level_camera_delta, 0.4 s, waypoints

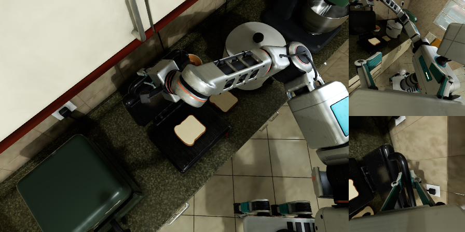R -140 618 386, -58 63 51, -43 -77 47, 21. L 106 479 -268, 41 44 80, 91 -21 -35, 144. Camera 989, -7 93 37, 100 8 0

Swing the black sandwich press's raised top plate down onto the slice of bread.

R571510422499506493494 L500500500
